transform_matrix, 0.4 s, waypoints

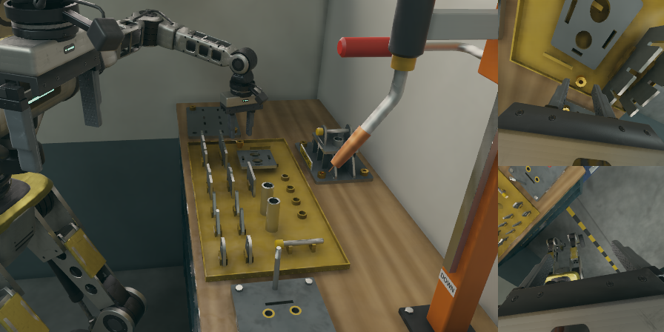R 350 -257 396, 0 0 -100, 0 -100 0, 110. L 347 501 53, 0 0 -100, -76 -65 0, 42. Base. Camera 683 -681 653, -22 84 -50, 96 27 4
right matrix: 1.000 0.000 0.000 0.350 0.000 -1.000 0.001 -0.257 0.000 -0.001 -1.000 0.396; gripper: 0.110
left matrix: 0.655 -0.756 -0.002 0.347 -0.756 -0.655 0.001 0.501 -0.002 0.001 -1.000 0.053; gripper: 0.042
base: 0.000 0.000 0.000

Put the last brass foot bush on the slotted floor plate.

left matrix: 0.655 -0.756 -0.001 0.347 -0.756 -0.655 0.001 0.501 -0.001 0.000 -1.000 0.028
